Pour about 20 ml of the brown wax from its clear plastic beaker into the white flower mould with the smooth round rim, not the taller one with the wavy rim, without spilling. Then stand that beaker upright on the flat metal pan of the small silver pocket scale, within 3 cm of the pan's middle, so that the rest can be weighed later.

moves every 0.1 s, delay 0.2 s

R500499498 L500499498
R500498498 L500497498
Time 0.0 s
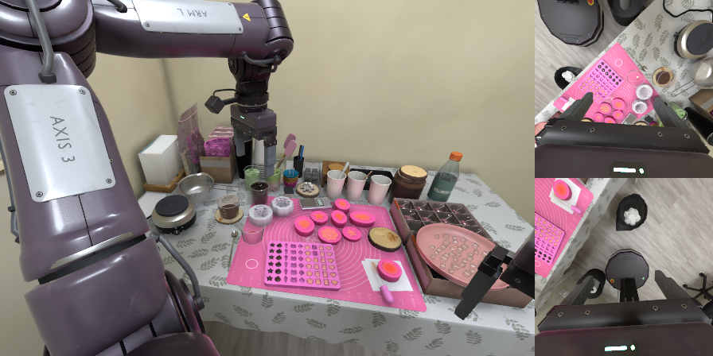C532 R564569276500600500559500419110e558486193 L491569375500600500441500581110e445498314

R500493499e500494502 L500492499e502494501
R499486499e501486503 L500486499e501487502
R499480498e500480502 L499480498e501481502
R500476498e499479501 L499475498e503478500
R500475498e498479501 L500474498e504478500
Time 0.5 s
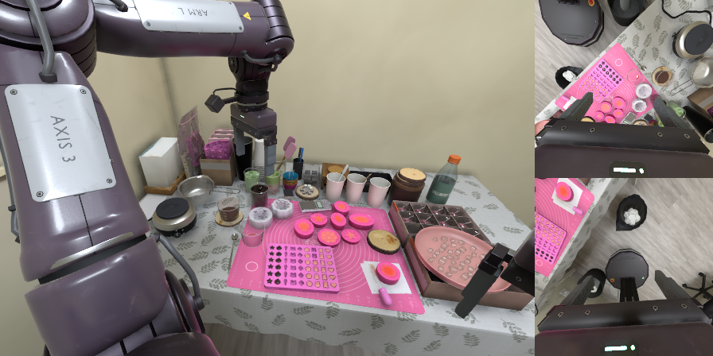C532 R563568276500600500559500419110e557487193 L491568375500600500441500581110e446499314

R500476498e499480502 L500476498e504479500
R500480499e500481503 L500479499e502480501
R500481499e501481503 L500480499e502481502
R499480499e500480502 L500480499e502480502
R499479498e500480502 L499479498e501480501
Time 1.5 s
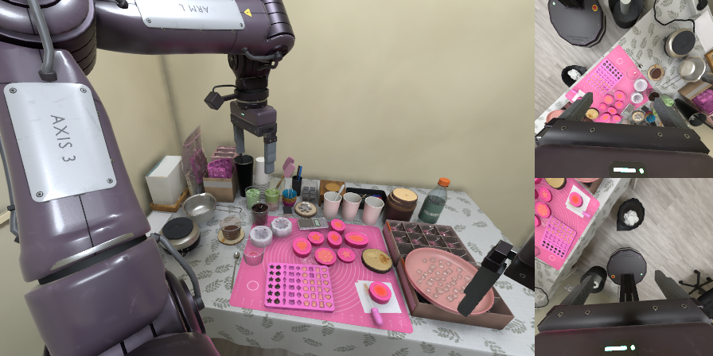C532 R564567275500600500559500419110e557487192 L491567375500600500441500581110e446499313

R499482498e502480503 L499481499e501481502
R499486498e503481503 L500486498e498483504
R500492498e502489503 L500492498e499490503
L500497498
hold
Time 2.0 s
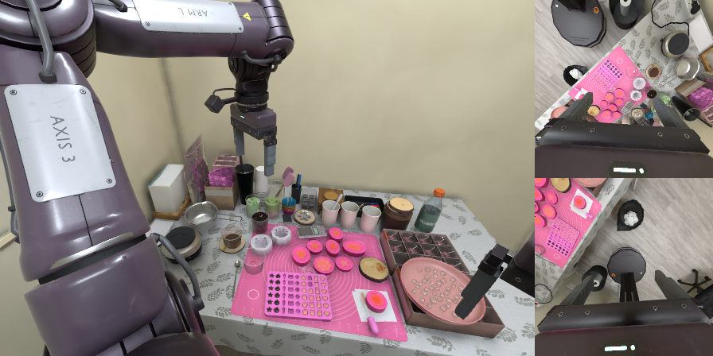C532 R564569276500600500559500419110e557487193 L491569375500600500441500581110e446499314

hold
hold
R499499498
L499499499
L499501501501502500500
L499504504502505500500
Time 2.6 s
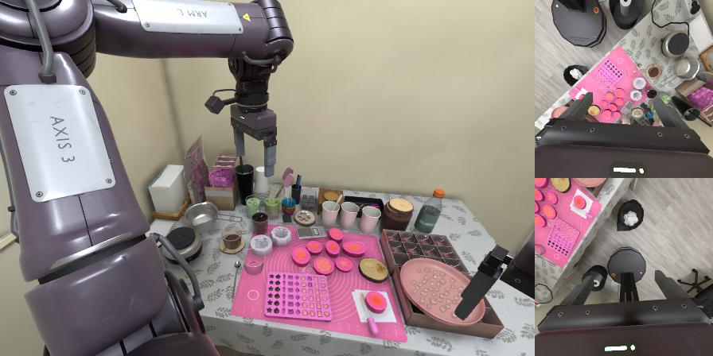C532 R564569275500600500559500419110e557486193 L491569375500600500441500581110e445498314

L499507508503507500500e496508509
L498510512504510500500e493513513
L498513516505513500500e492515514
L499516519507515500500e491518516
L500518522508517500500e490521517
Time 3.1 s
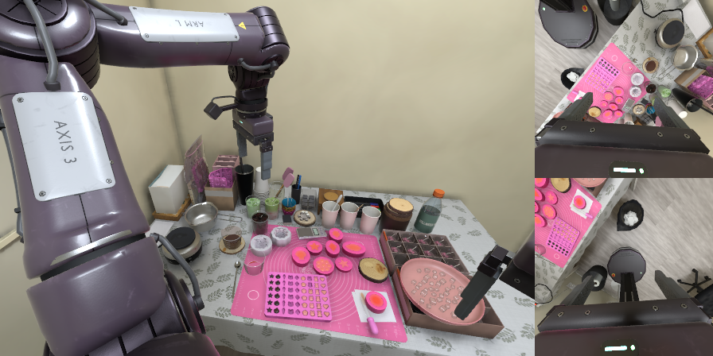C532 R564569276500600500559500419110e557486193 L490573380500600505452496588110e443501317

L500520524509519501500e489525518
L501522526511520501500e488529519
L502524528512521502500e488533519
L502525529513522503500e489537520
L502526529513521504500e489540518
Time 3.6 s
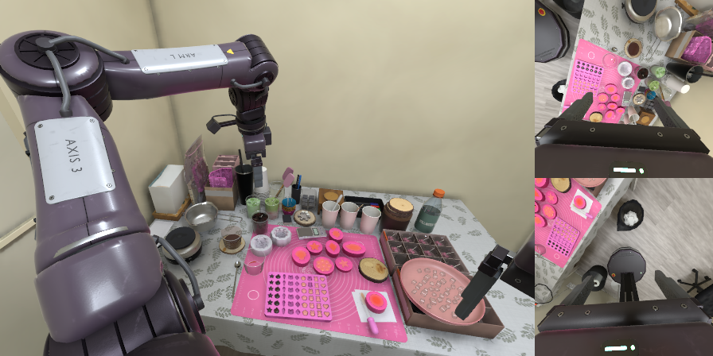C532 R564569275500600500559500419110e557486193 L491585394503598521485480597110e437514326

L503526529514520505500e490543516
L502527527515519507500e491547514
L501527526515518508500e494548512
L499526524515516509500e495551509
L497526520514514511500e497552506
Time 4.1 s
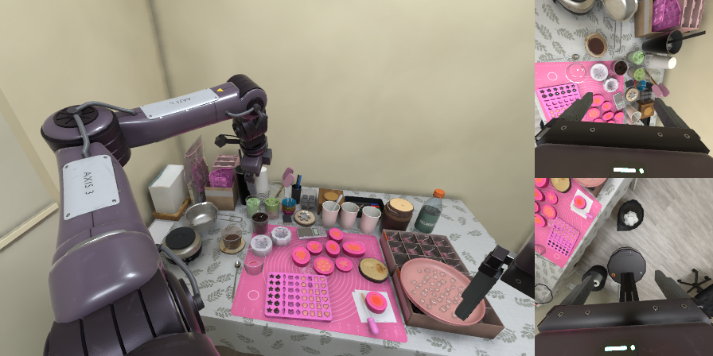C532 R564569275500600500559500419110e558486192 L492600410506590543526457587110e431537335

L495526516512512513500e501551503
L491527512511510515500e501551499
L489527507509508516500e504550496
L487528503507506517500e506548494
L487526499505505517500e509544492
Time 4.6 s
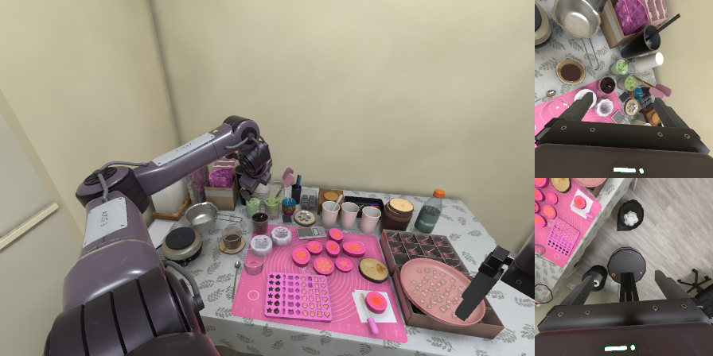C532 R564569275500600500559500419110e558486192 L490615421498579561556451566110e430565337

L485526495503503517500e510544489
L485524492501502517500e511541488
L486524489499502517500e512536487
L487521487497501516500e512532488
L487519485496501515500e511526488
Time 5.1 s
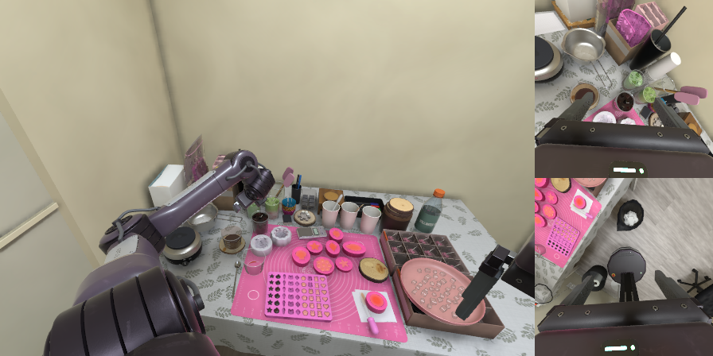C532 R564568275500600500559500419110e558486192 L482630420479573565574469559110e434589332

L489516485496501513500e510522489
L491514486496500511500e509518490
L493511487496500509500e508514492
L495507489497500507500e506509494
L496504492498500505500e504506497
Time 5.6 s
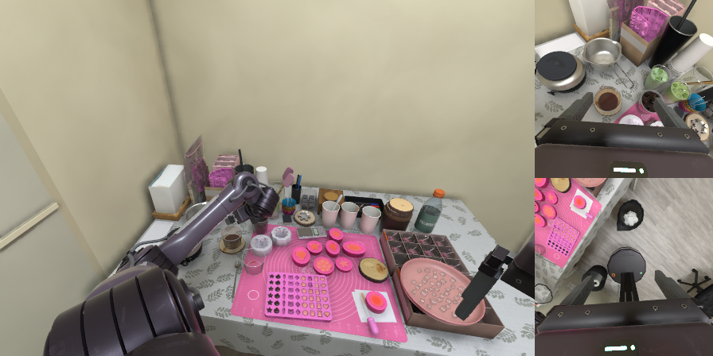C532 R564569275500600500559500419110e558486192 L476640413462570560580493559110e440604325

L497502495499500503500e502503499
hold
hold
hold
hold
hold
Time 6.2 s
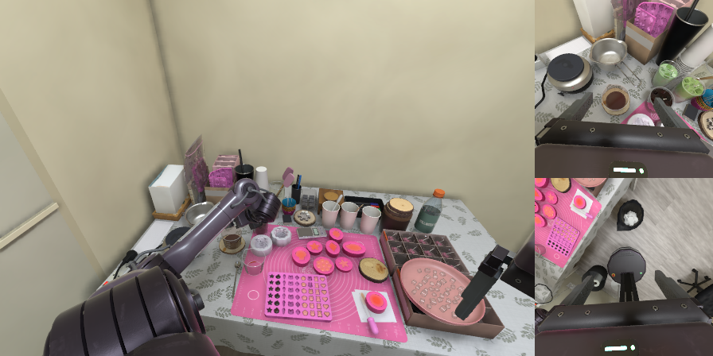C532 R564569275500600500559500419110e558486193 L475642410457569558581500559110e441607323

L500497497
hold
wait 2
L495509499500500500496
L491521500500500500491
L487527500
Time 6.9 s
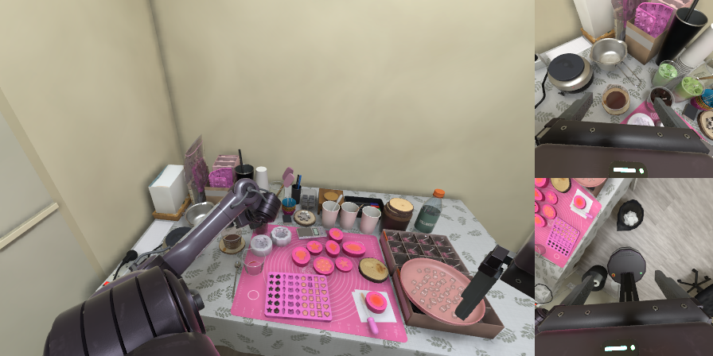C532 R564569275500600500559500419110e557486193 L475642410457569558581500559110e442608322

L486528500500500500488
L488525500
L492519500
L495510499
hold
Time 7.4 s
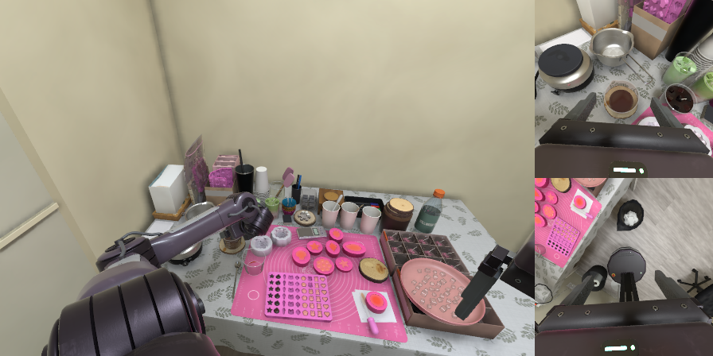C532 R564569275500600500559500419110e558486192 L469656411457569558580501560098e432597326

hold
hold
L497509503
L493519508
L491522511
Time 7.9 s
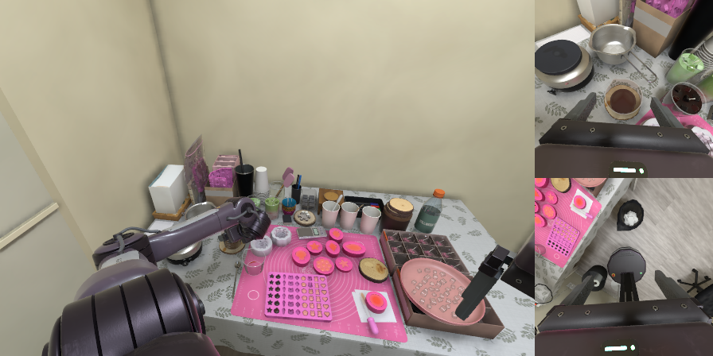C532 R564569275500600500559500419110e558486193 L468660411457570558580500559098e431595326

L492520510
L493516508
L495511505
L497505502
hold
